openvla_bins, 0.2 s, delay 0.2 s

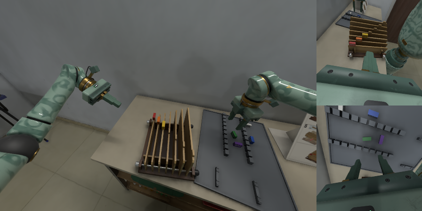R 367 82 526, -1 75 67, 11 66 -74, 51. L -174 -6 471, 82 55 13, -31 63 -71, 0. Base. Head 0 42. Camera 1321, 0 -74 -67

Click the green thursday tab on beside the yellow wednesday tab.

135 136 135 128 134 133 119 128 128 128 128 128 128 0 128 128 128 128 128
